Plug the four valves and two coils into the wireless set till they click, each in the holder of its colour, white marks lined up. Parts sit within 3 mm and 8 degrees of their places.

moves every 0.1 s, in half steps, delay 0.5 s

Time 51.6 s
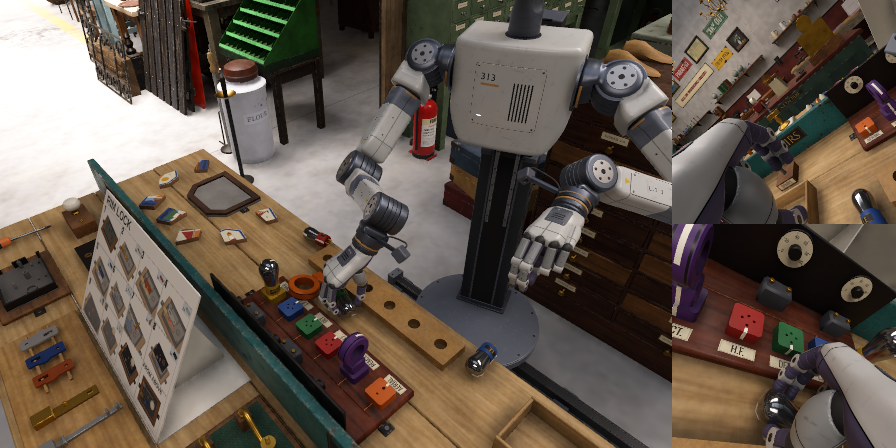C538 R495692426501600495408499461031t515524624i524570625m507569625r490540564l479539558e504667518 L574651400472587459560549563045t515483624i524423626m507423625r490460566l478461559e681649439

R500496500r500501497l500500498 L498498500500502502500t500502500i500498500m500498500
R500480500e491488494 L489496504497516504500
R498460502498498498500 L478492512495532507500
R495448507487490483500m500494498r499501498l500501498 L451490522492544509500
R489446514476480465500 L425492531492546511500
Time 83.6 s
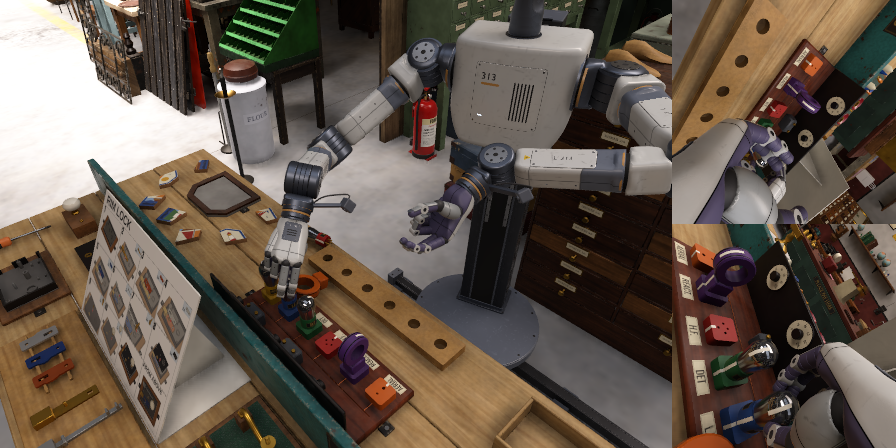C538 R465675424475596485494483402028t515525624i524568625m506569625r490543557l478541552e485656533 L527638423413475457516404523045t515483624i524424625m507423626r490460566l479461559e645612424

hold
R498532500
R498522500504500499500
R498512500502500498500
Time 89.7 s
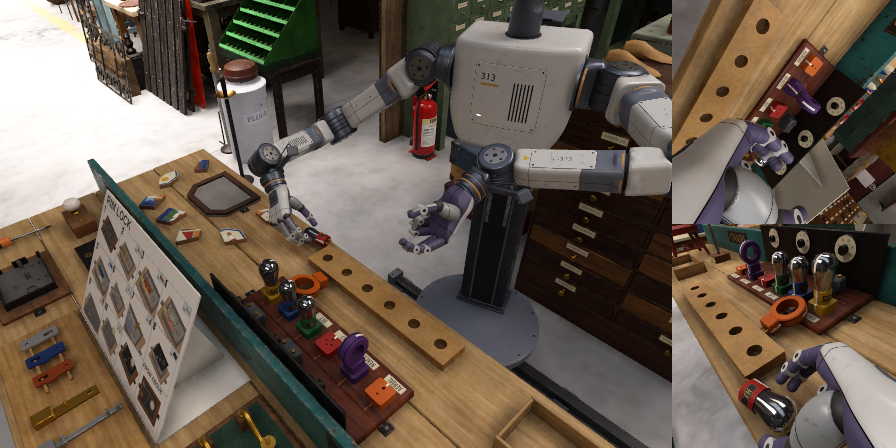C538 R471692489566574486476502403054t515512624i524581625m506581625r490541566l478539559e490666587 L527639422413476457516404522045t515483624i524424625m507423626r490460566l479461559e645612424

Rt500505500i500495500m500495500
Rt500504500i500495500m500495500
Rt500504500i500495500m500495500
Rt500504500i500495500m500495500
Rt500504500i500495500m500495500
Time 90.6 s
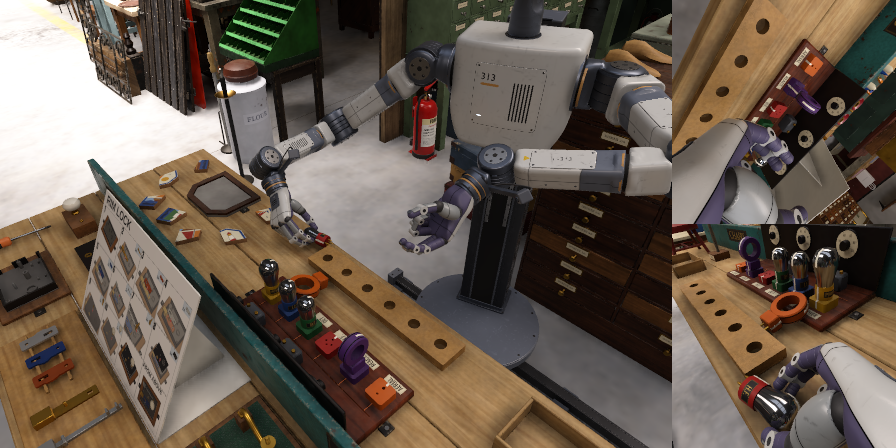C538 R471693489566574486476502403037t515520624i524572625m506571625r490541566l478539559e490666586 L527639422413476457516404522045t515483624i524424625m507423626r490460566l479461559e645612424

Rt501518497i500492499m500496498r500500497l501500497
Rt501515497m500493498
Ri499491498r500500497l501500498
Rm499492497r500500497l501500498
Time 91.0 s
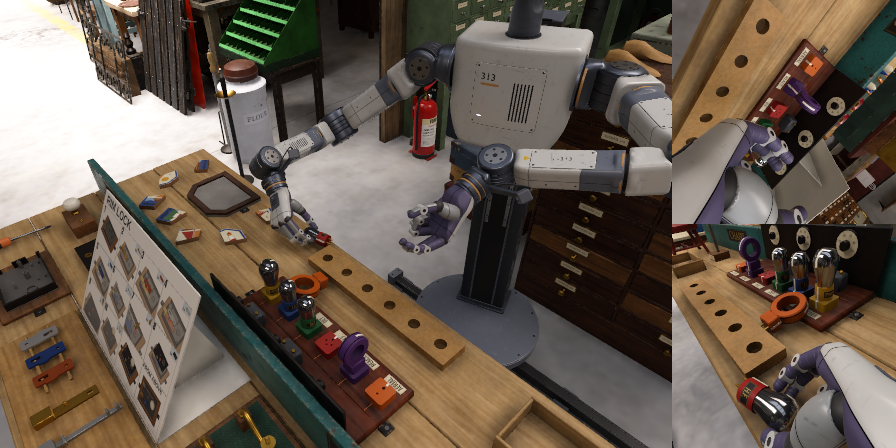C538 R471693489566574486476502403035t515519624i523571625m506567626r490541566l478539559e490666586 L527639422413476457516404522045t515483624i524424625m507423626r490460566l479461559e645612424

R500492500498498502500l500500498
R500478498495492507500t502514497r500500497l500500498
R504462491487480518500
R506452477479464529500r499501497l500501498
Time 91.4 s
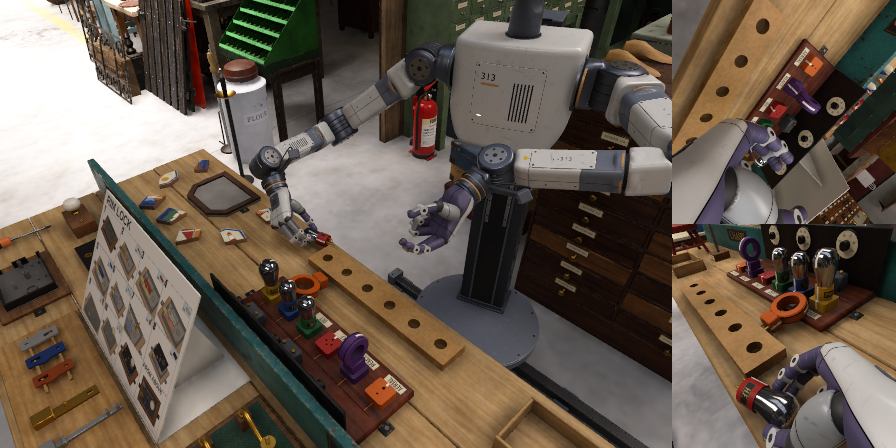C538 R471693489566574486476502403032t515522624i524570626m507569626r490541563l479540556e490666586 L527639422413476457516404522045t515483624i524424625m507423626r490460566l479461559e645612424

R512448457473454538500
R513444437470450541500
R518442424471452540500r500501499l500501499
R518440412471452540500
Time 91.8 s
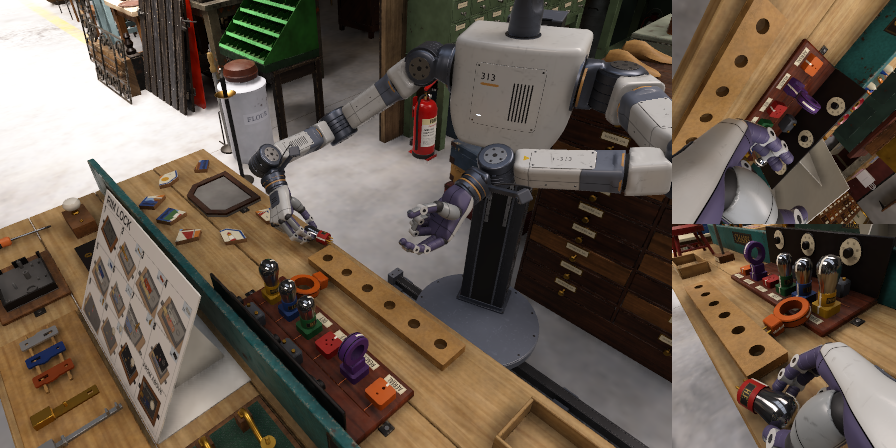C538 R471689488562577486482497402032t515522624i524569625m506568625r491540559l479540554e489665586 L527639422413476457516404522045t515483624i524424625m507423626r490460566l479461559e645612424

R521444404471454540500
R522450398471454538500r500501499
R522456396473456536500
R521462394473458536500
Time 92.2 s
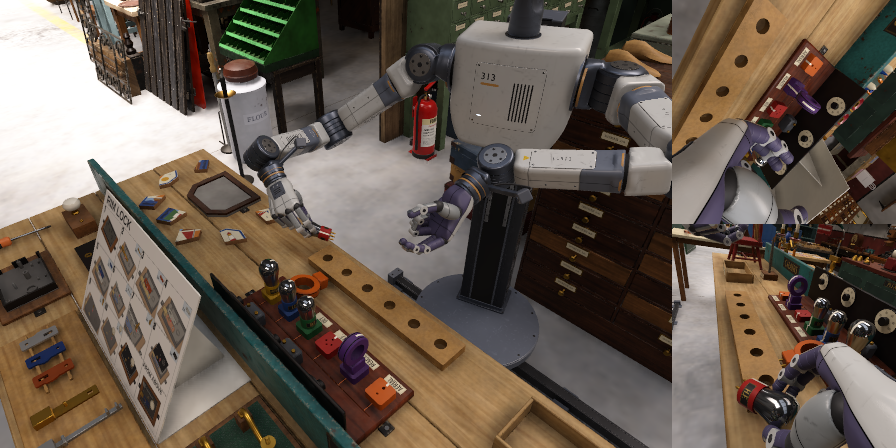C538 R473678477543589488519478404032t515522624i524569625m506568625r490541557l478541552e485664573 L527639422413476456516404522045t515483624i524424625m507423626r490460566l479461559e645612424

R521466394473458536500
R521474394473458536500
R521478392473456536500
R521486392471456538500
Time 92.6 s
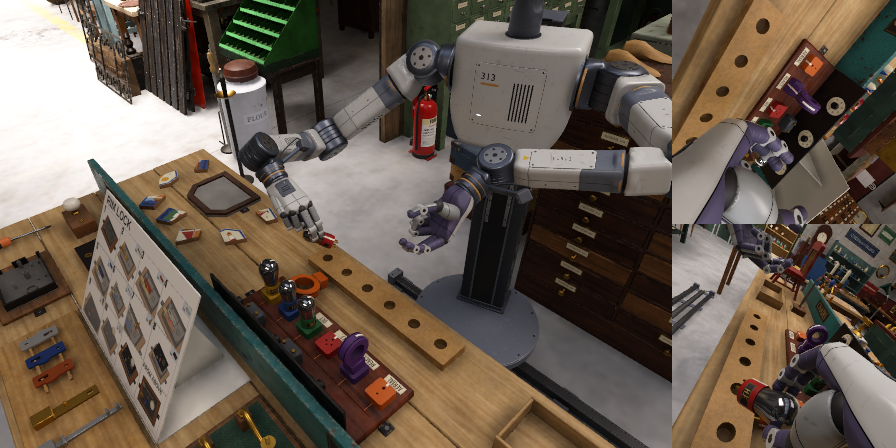C538 R477668457524595480555470422032t515522624i524569625m506568625r490542556l478541551e482660551 L527639422413476456516404522045t515483624i524424625m507423626r490460566l479461559e645612424

R521494392471454540500
R520502396468452541500
R519508406468450541500
R515516417468450543500
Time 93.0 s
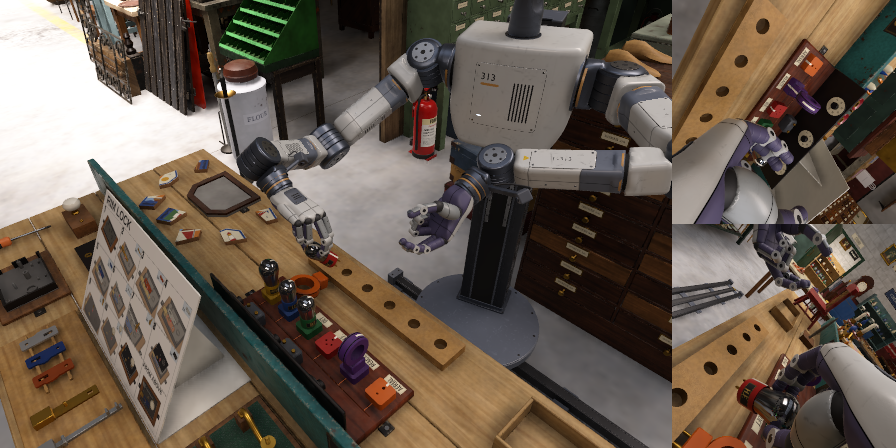C538 R481662431506594465585477452032t515522624i524569625m506568625r490543556l478541551e485652528 L527639422413476456516404522045t515483624i524424625m507423626r490460566l479461559e645612424

R511524435468452543500
R509530451468452541500
R503534470473458536500
R500532486481470527500
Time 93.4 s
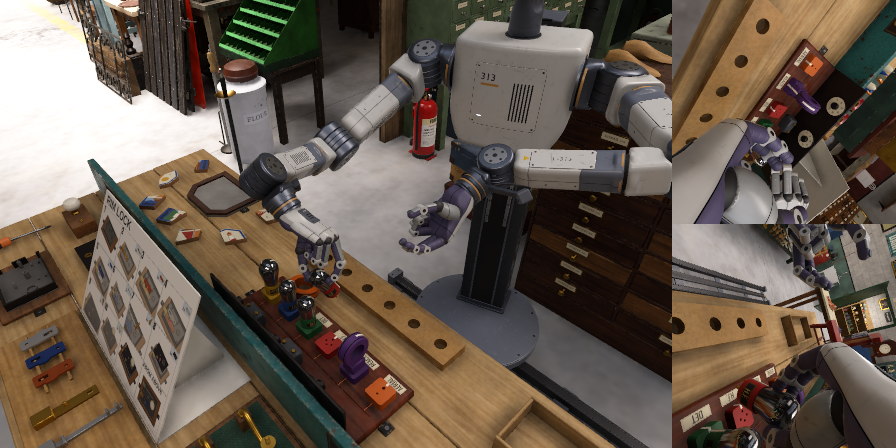C538 R485663410496584446599496487032t515522624i524569625m506568625r490543556l478541551e492641509 L527639422413476456516404522045t515483624i524424625m507423626r490460566l479461559e645612424

R499524496489482516500
R500512500
hold
Rt503514497i498491498m500494498
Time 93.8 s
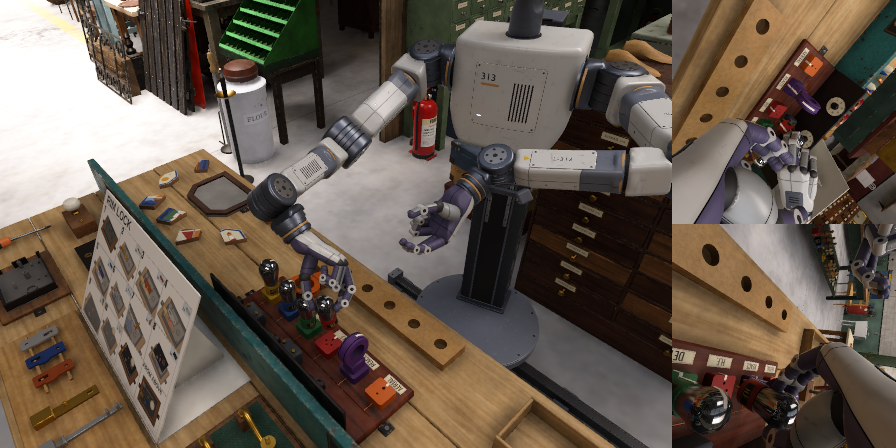C538 R486668401495570429596523516032t515522624i524569625m506568625r490543556l478541551e498634501 L527639422413476456516404522045t515483624i524424625m507423626r490460566l479461559e645612424

hold
hold
R500506502504500501500
R500512502506500501500
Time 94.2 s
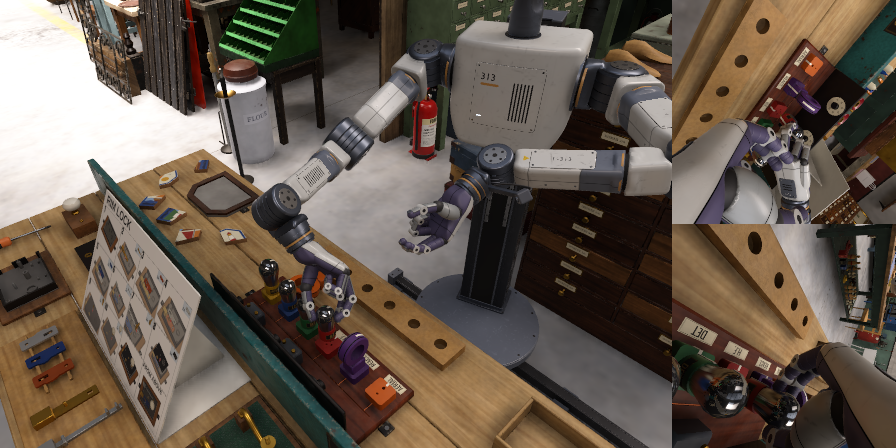C538 R486671400495568427594528520032t515522624i524569625m506568625r490543556l478541551e498636501 L527639422413476457516404522045t515483624i524424625m507423626r490460566l479461559e645612424

R502512500
R502510498502500498500
hold
R500504500t500514497
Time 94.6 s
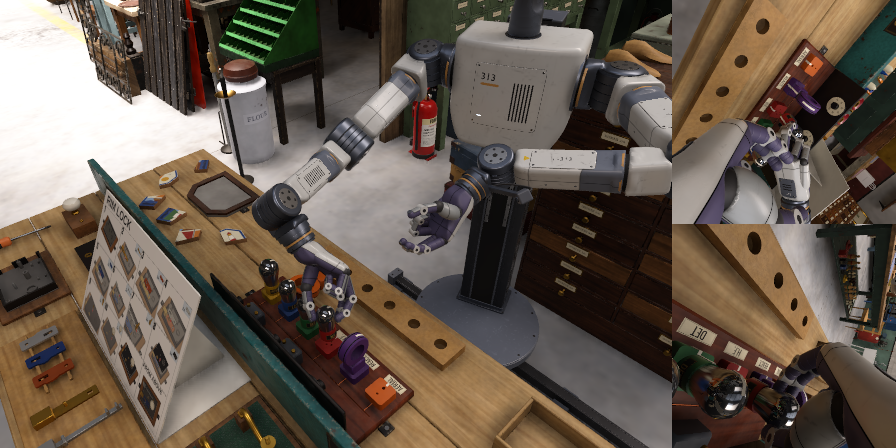C538 R486671401495569427594528520032t516522624i523570625m506568625r490543556l478541551e498635501 L527639422413476457516404522045t515483624i524424625m507423626r490460566l479461559e645612424

hold
hold
hold
R500502502
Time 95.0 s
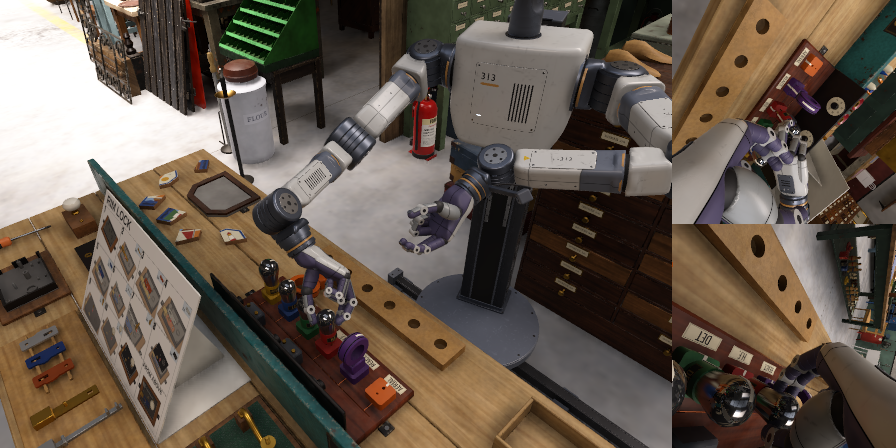C538 R486673400496570429594527521032t516522624i523570625m506568625r490543556l478541551e500634499 L527639422413476456516404522045t515483624i524424625m507423626r490460566l479461559e645612424

R498502500
hold
R500500498
R502504500
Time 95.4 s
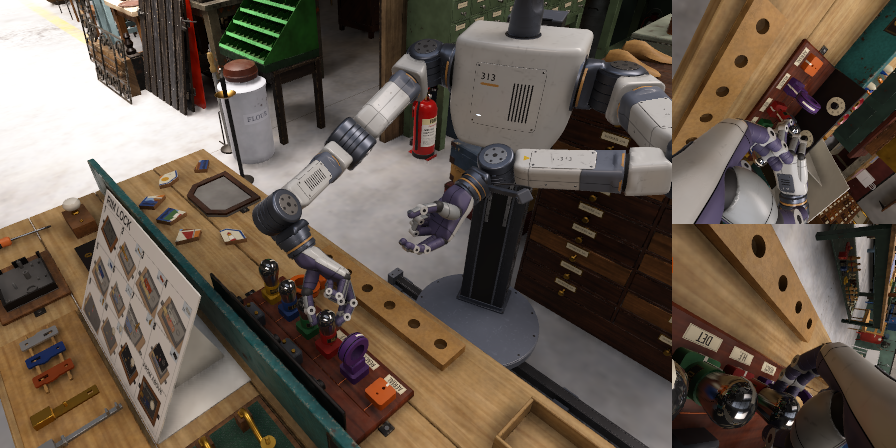C538 R486674401496570429594527521032t515522624i523569625m506568625r490543556l478541551e500635499 L527639422413476457516404522045t515483624i524424625m507423626r490460566l479461559e645612424

hold
R500502500
hold
R500502500
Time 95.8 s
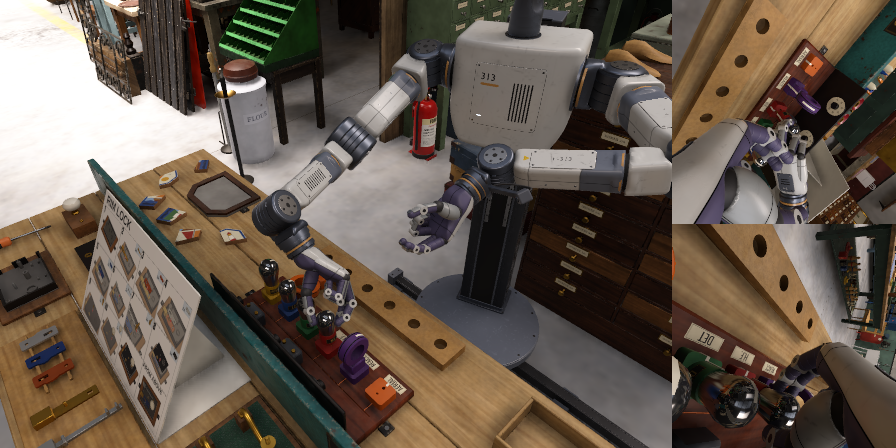C538 R486674400495570429594527521032t515522624i523569625m506568625r490543556l478541551e500634499 L527639422413476456516404522045t515483624i524424625m507423626r490460566l479461559e645612424

hold
R500506500t503525493i499486496m500489496
R500512500500500502500t505539485i498479493m500482493r500500501
R500518502t506543482i498476492m499480492
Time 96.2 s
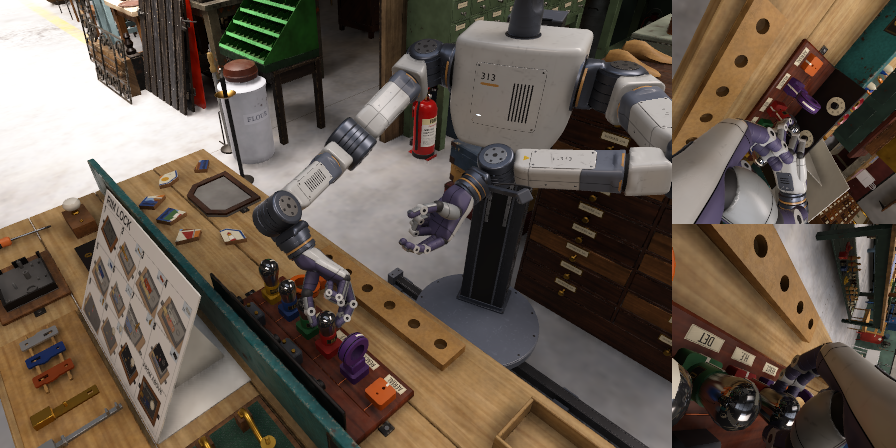C538 R486674401495570429594527521032t515522624i523569625m506568625r490543556l478541551e500635499 L527639422413476457516404522045t515483624i524424625m507423626r490460566l479461559e645612424

R498524502500502498500r500501500
R496530501503504496500i497476491m499480491
R496532499505504497500t508543481
R494538501505504497500r500500499
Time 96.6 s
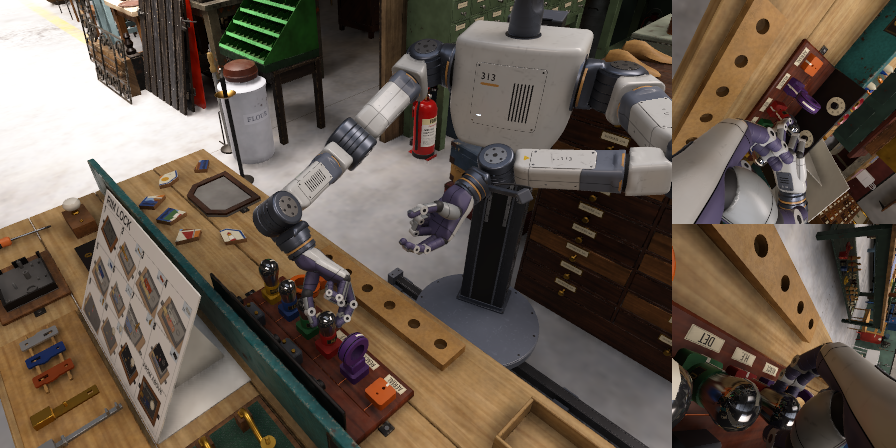C538 R487675401495570429594528521030t514523624i524568625m507568625r490542557l478541551e500635499 L527639423413476457516404522045t515483624i524424625m507423626r490460566l479461559e645612424

R493546503505504497500t508544481i497479493m499480491
R493548503506504499500
hold
hold
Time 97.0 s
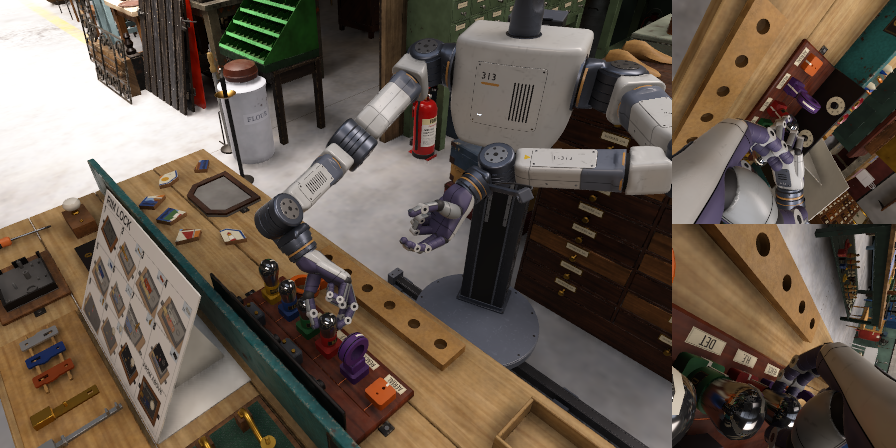C538 R487676401495570429595526519030t512522624i524567625m507567624r490543557l478541551e500636499 L528638423413475457516404523045t515483624i524424625m507423626r490460566l479461559e645612424

hold
hold
R487536502505500493500
R487536502504500487500
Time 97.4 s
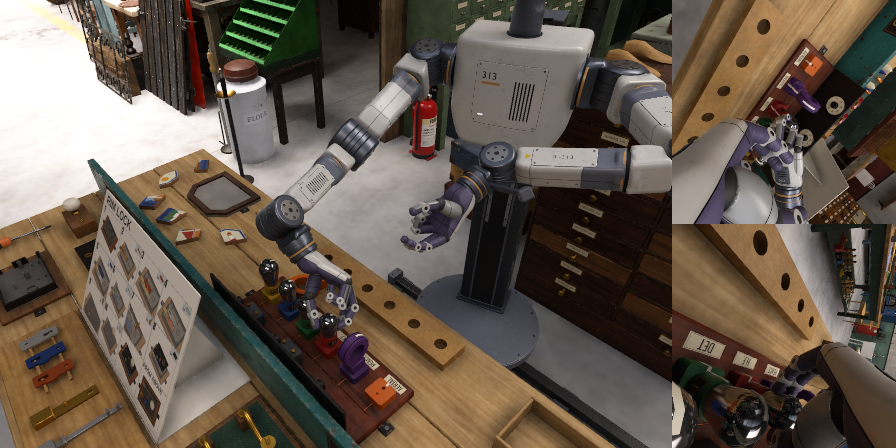C538 R487677401495570428595525517030t509521624i524566624m507566624r490543556l478541551e500637500 L528638423413475457516404523045t515483624i524424625m507423626r490460566l479461559e645612424

R489538502
R489536502505500497500
R492528501504500501500
R494518501
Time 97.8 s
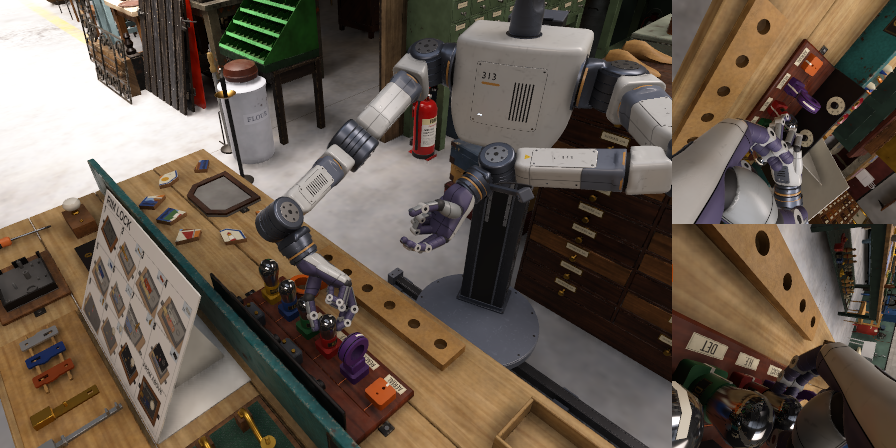C538 R487678401496570429596522517030t510521624i524565624m507566624r490543556l478541551e501635499 L528638423413475457516404523045t515483624i524424625m507423626r490460566l479461559e645612424

R496508501502500500500
R496502501500500500500
R496496499
R498494500
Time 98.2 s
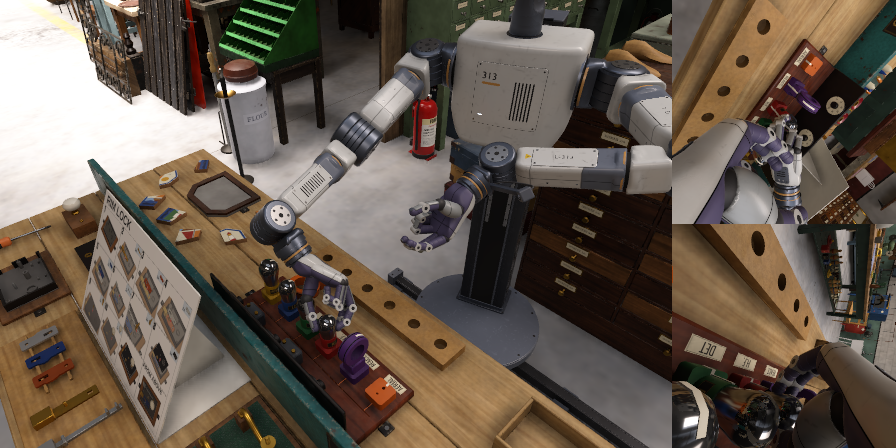C538 R486678401500570429597518517029t509522624i524566624m507566624r490543556l478541551e502631496 L528638423413475457516404523045t515483624i524424625m507423626r490460566l479461559e645612424

R498494500
hold
Rt507543481m497479490
hold
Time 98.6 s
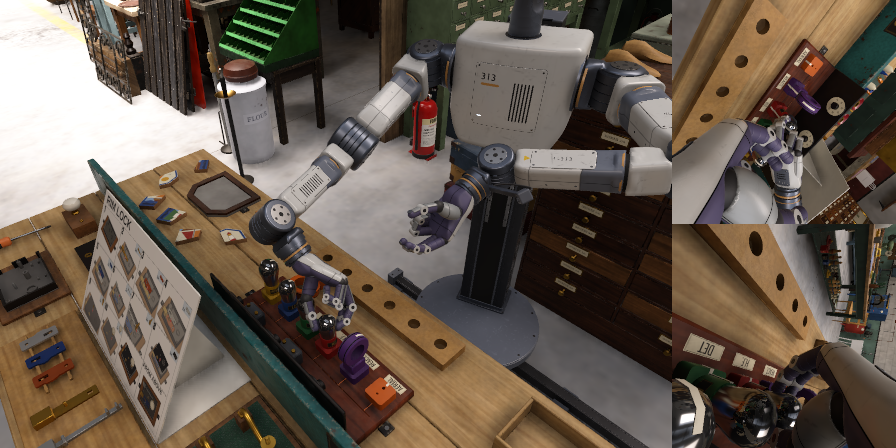C538 R486677401500571429597517517030t511522624i525566625m508567625r490543556l478541551e501634498 L527639422413476457516404522045t515483624i524424625m507423626r490460566l479461559e645612424

hold
R500494500t503523494i498489497m500489496
Rt500499500i500499500m501500500
R500492500t500498500i500502500m501502500
Rt500496500i500503500m500503500
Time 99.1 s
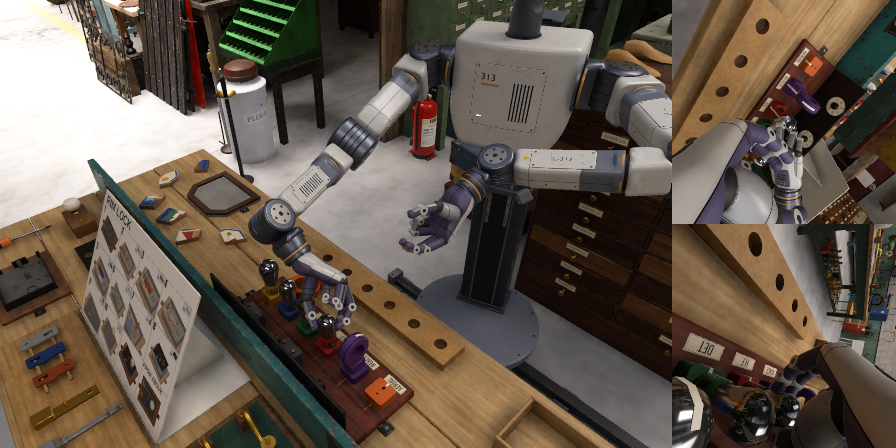C538 R486677401500571429597517517030t511523624i525567625m507567625r490543556l478541551e501634498 L527639422413476457516404522045t515483624i524424625m507423626r490460566l479461559e645612424

R500494502t500491499i500509499m500509499r500499502l500499502
R499498504t502490500i499513500m499512500r500500504l500499504
R499490506t502495500i499509500m499508500r500499503l500499503
R501478508t502499501i499503500r500497504l501499505
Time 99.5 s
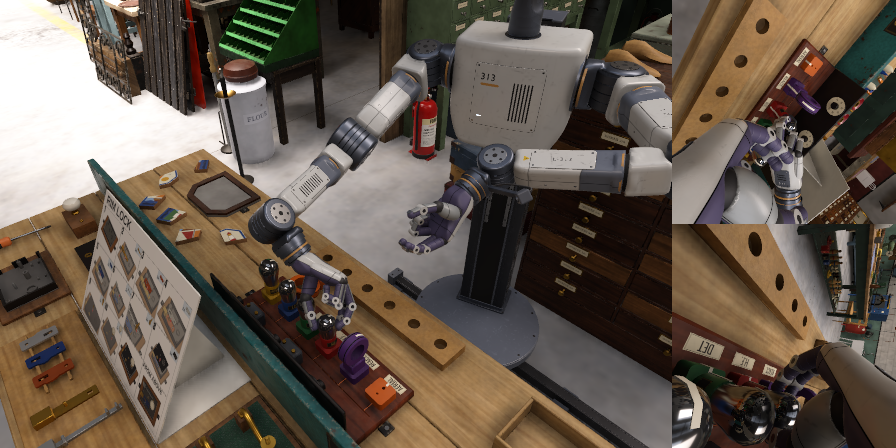C538 R486676401500570429597518517035t512520624i525570626m508570626r490543556l478541551e501634498 L527639422413476457516404522045t515483624i524424625m507423626r490460566l479461559e645612424

R501480506t501502501r500498504
R501492504498500500500r500498504l501499504
Rt501501500r500500502l500500502
R500502500500500500500r500500502l500500501
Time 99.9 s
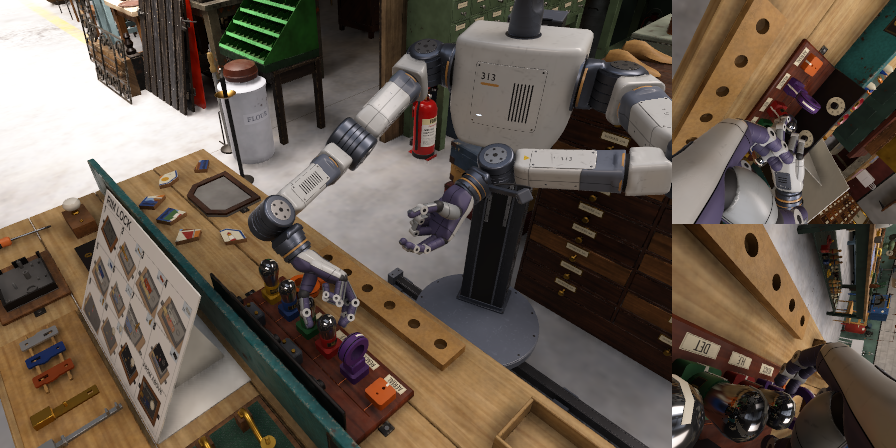C538 R486675401500570429597518517055t513511624i524581625m507581625r490542560l478540554e500635499 L527639422413476457516404522045t515483624i524424625m507423626r490460566l479461559e645612424

hold
R499494506500504500500t500511500i500488500m500488500r500500502
R498480520496512499500t500512500e472540544
R496472544494520497500t500511500i500489500m500489500
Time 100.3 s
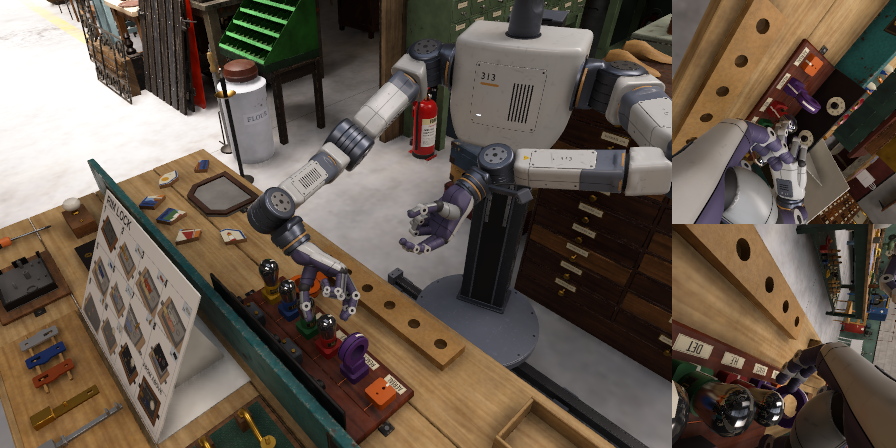C538 R486672402500570428597518517053t514513625i524581625m507581625r490540564l479539559e498637501 L527639423413476457516404522045t515483624i524424625m507423626r490460566l479461559e645612424

R496472568495524495500t501510498i499495499m500495498r500501499
R495480588495526495500t500502499i499498499m500498499r500501500
R494488601494526497500t501516495i499491498m499491497r500500498l500500499
R494500605494524497500t500498501i500500501m500500501r499500500l500500501
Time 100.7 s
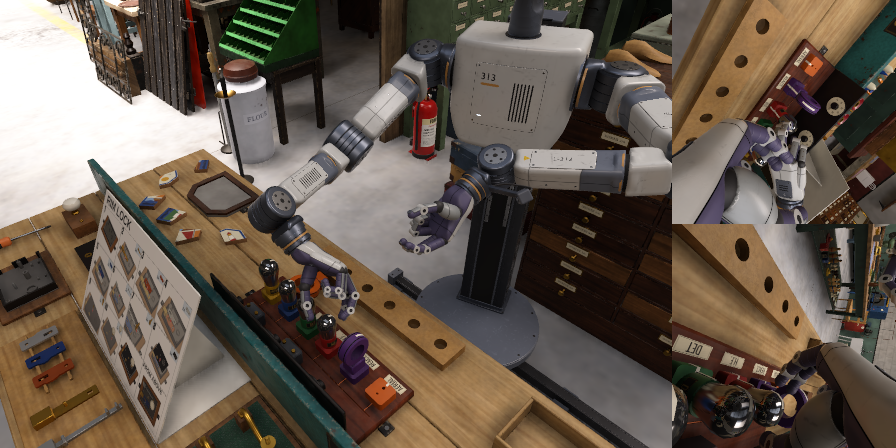C538 R486670404496569428598518511032t515523625i524570625m507570625r490540566l479539559e496640505 L527639422413476457516404522045t515483624i524424625m507423626r490460566l479461559e645612424

R492514604492524497500t501510497i500496499m500496499r500500499l500500499
R489530596492526497500t499492502i501504501m500504502r500500501l500500501
R486548577492528497500
R487556549494524497500
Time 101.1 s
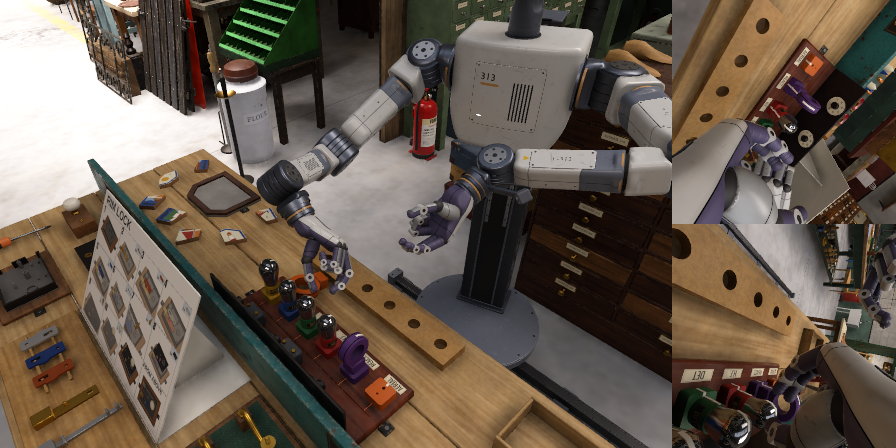C538 R484666420485567427599516495019t515531623i523565624m506565624r490540566l479539559e488655526 L527639422413476457516404522045t515483624i524424625m507423626r490460566l479461559e645612424

R492554521496520497500t500497501
R495538503496512497500
R498520498498506498500
hold
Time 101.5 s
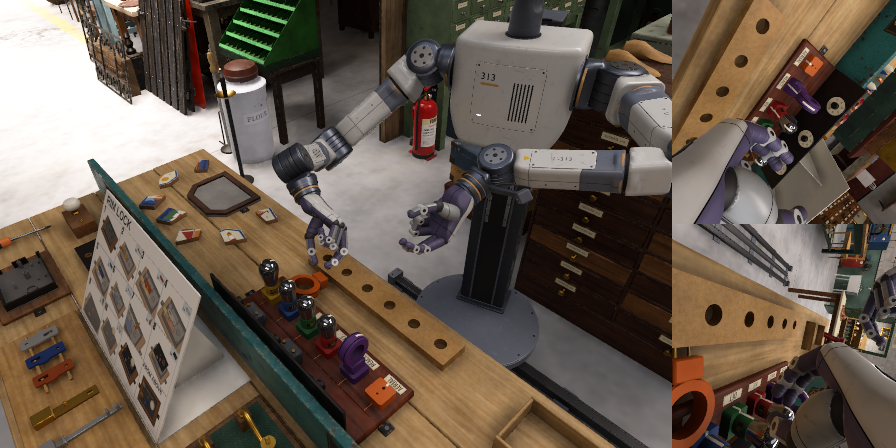C538 R481673441471563428596512473022t515529624i524566625m506566625r490540566l478539560e486665551 L527639423413476457516404522045t515483624i524424625m507423626r490460566l479461559e645612424

hold
R497518493
R496534487
R496542487
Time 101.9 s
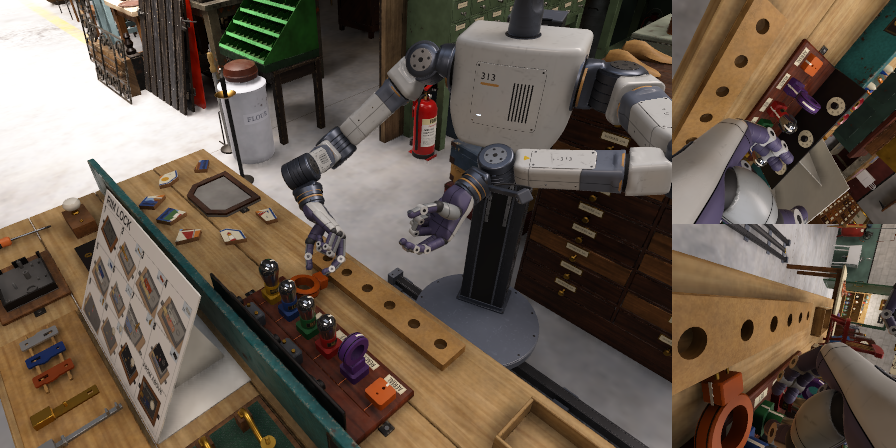C538 R480680442467563429593510466025t515527624i524566625m506566625r490540566l478539560e488669557 L527639422413476456516404522045t515483624i524424625m507423626r490460566l479461559e645612424

R494538489
R496536489
R496532489
R497522493
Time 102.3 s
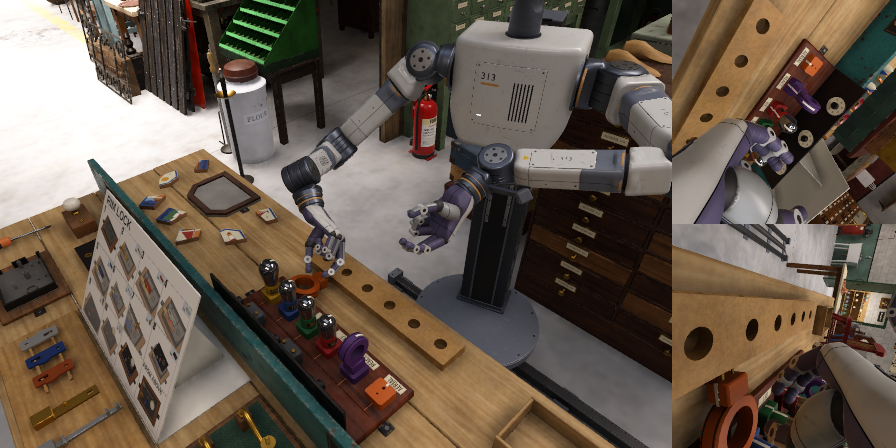C538 R479684441467563430593510466025t515527624i524566625m506566625r490540566l478539560e489670556 L527639422413476456516404522045t515483624i524424625m507423626r490460566l479461559e645612424

hold
hold
hold
hold
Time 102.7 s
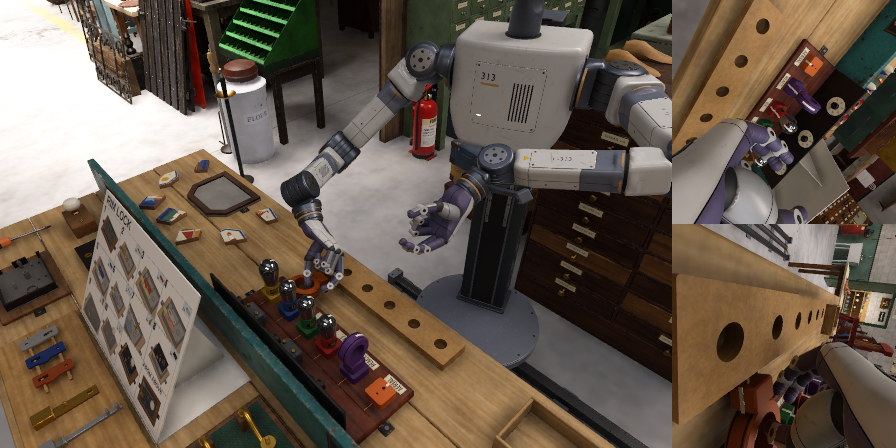C538 R478690439467563430593510466025t515527624i524566625m506566625r490540566l478539560e491672555 L527639422413476456516404522045t515483624i524424625m507423626r490460566l479461559e645612424

hold
Rt500506500i500496500m500495500
R498502500
Rt500505500i500495500m500495500
Rt500505500i500495500m500495500
Rt500504500i500495500m500495500
Rt500504500i500495500m500495500
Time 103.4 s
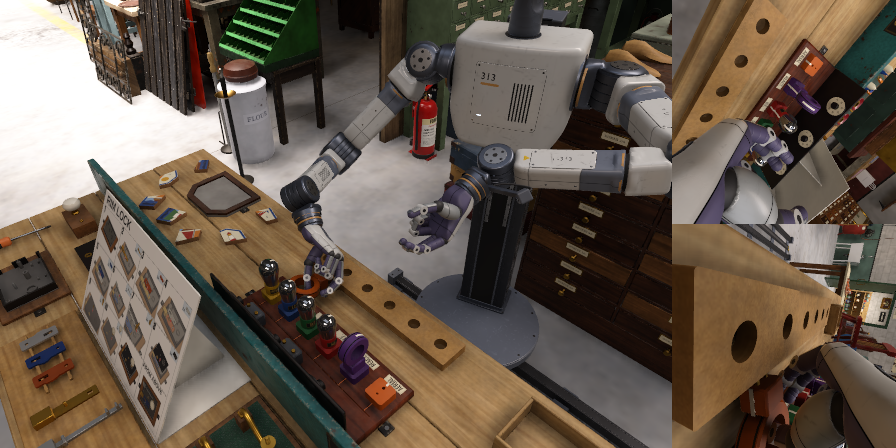C538 R478692438467563430593510466022t515528624i524566625m506565625r490540566l478539560e492672554 L527639422413476457516404522045t515483624i524424625m507423626r490460566l479461559e645612424

Rt500500499m500499500
Rt501506498i499498499m500498498l501500499
Rt501512496i498497498m500496497r500500497l501500497
Rt501516495i498495498m500494497
